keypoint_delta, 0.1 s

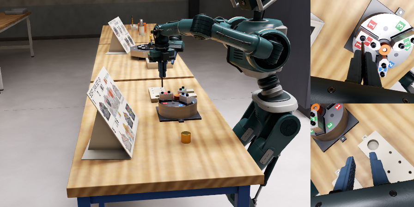R 65 493 2154, -26 77 -58, -91 1 42, 26. L 22 489 1864, 0 100 0, 91 0 41, 6. Base. Camera 692, -1 32 95, 100 2 0

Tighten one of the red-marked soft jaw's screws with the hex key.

R500500500 L501500501493500503509500498 B500500500
